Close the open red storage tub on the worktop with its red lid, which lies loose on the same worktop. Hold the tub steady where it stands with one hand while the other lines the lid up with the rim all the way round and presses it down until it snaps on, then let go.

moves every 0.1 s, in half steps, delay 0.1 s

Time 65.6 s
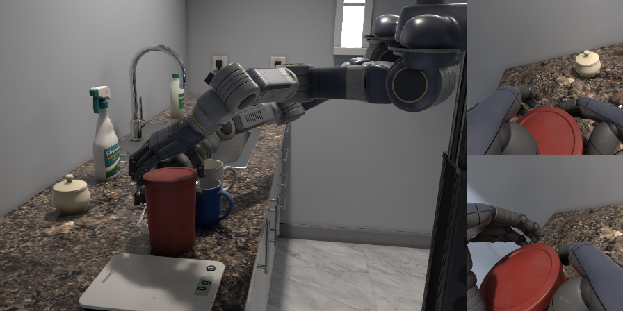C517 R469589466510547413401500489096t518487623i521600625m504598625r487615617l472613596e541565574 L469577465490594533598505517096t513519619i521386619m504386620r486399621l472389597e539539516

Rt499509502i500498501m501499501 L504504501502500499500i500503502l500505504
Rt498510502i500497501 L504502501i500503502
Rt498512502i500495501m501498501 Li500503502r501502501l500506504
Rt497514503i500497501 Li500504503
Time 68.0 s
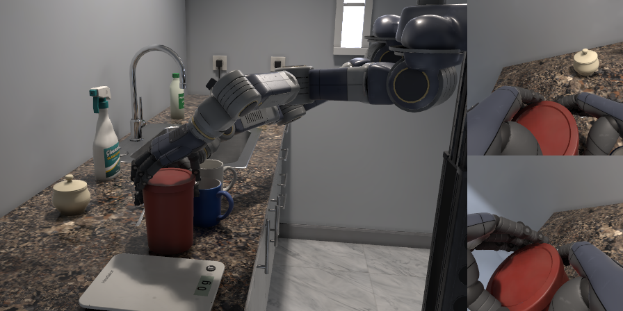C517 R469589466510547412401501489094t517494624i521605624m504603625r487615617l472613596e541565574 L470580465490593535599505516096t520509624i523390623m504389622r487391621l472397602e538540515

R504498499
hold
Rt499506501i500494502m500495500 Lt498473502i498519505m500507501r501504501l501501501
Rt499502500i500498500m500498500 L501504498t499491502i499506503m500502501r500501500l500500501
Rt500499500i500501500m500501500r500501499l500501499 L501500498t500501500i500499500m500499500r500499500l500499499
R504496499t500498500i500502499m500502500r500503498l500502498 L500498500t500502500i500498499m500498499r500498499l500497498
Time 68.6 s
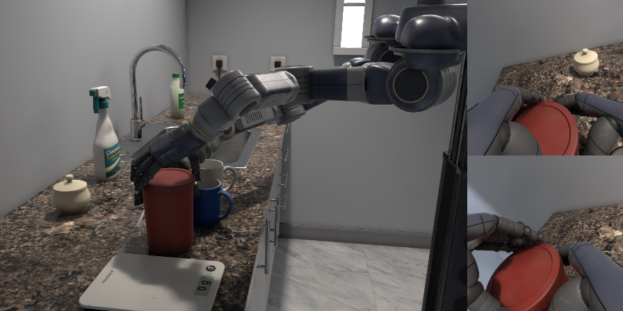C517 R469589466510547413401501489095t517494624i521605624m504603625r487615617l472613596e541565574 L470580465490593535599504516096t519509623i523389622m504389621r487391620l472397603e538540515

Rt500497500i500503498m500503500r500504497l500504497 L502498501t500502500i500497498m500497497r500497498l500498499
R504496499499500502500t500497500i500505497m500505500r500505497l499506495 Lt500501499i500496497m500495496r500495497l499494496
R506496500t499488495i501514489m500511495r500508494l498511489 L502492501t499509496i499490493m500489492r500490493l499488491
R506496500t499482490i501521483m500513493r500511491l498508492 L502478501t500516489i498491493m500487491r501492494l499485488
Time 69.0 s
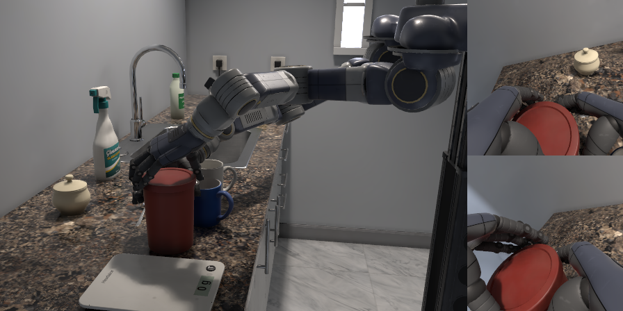C517 R469589466510547412401501489096t517489623i520607623m504606625r487619614l472616594e540565574 L470580465491593534599504517096t519515622i523387620m504386619r486388618l472396602e538540515

R503494505t498486492i501516486r500508493l499505494 L504462499t496515491i498495496m500491495r501493495l499488490e496478499
R501488521t497494496i500506496r500503497 L511448497t496506495m500498500r501497498l500494495e496470499
R499480537t499501499i500497504r500498502l500499501 L520440493t497499500m500504504e493468496
R499474549i500493507r500495504l501497503e504500540 L535440486m500505504e493468496
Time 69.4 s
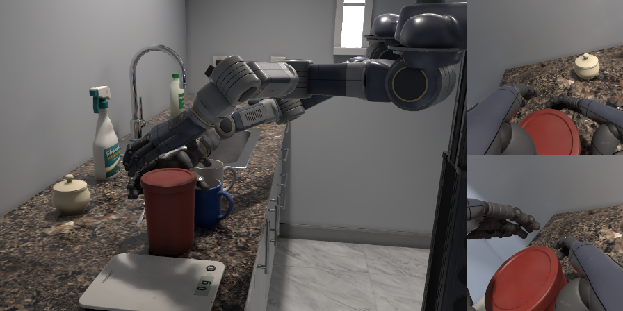C517 R469587468510547412401500489096t515473615i521627609m504619618r487629606l470623586e541564576 L470572465491593534599504517096t516529613i521379614m504374612r487379612l471382592e538535515

R497470557t501501500i500493505r500494505l501497504 L545442479
R496462561r500493505l501497504 L550446476
R498460562r500495504l501497504 L552454476
R496450561l501496504 L542462480
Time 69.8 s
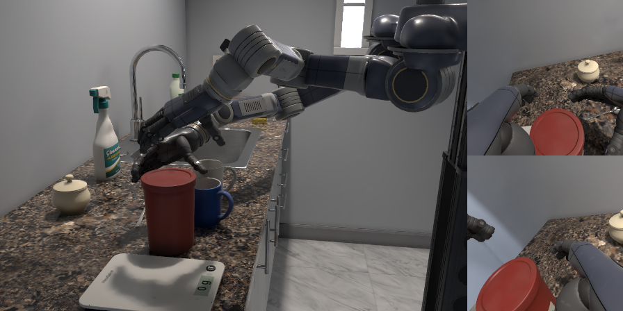C517 R468581480510547412401500489096t515475615i521619616m504619618r487622611l471620589e542563585 L479560461490593534598504517096t515528614i521379615m504379616r488379612l472383592e536529514

R497448559e506480541 L529472485
R498454549 L517486492
R499466535
R500482516
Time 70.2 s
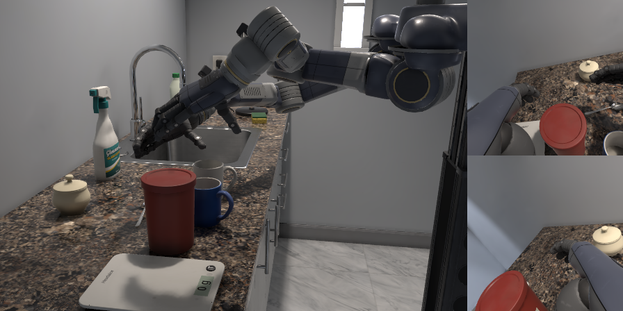C517 R466571492510547412401500489096t515475616i521618616m504619618r487620614l472616594e544560594 L485554457491593534598504517096t515528614i521379615m504379616r488379612l472383592e535526512

R501494504
hold
hold
hold
hold
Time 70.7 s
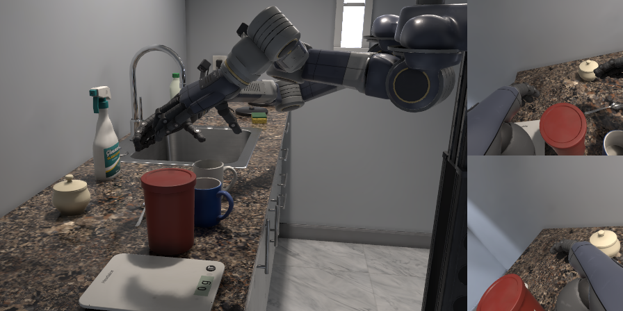C517 R466569494510547412401500489096t515475616i521618616m504619618r487620614l472615594e544559595 L485554457491593534599504517096t515528614i521379615m504379616r488379612l472383592e535526512

L502498501
R502502499
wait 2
R502498501
hold
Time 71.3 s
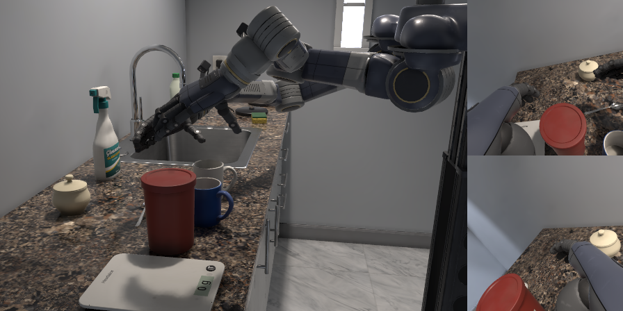C517 R466569494510547412401500489096t515475616i521618616m504619618r487620614l472615594e544560595 L485554457491593534599504517096t515528614i521379615m504379616r488379612l472383592e535526512

hold
hold
hold
hold
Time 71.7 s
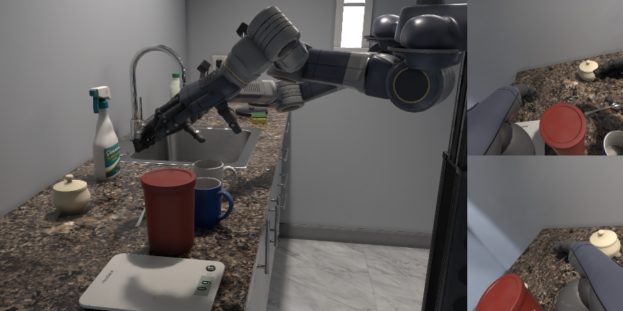C517 R466569494510547412401500489096t515475616i521618616m504619618r487620614l472615594e544560595 L485554457491593534599504517096t515528614i521379615m504379616r488379612l472383592e535526512

hold
hold
hold
hold
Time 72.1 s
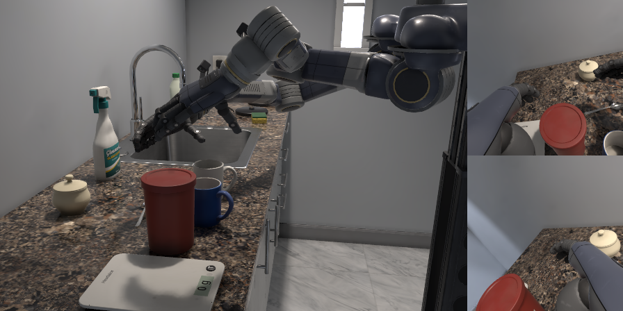C517 R466569494510547412401500489096t515475616i521618616m504619618r487620614l472615594e544560595 L485554457491593534599504517096t515528614i521379615m504379616r488379612l472383592e535526512

done
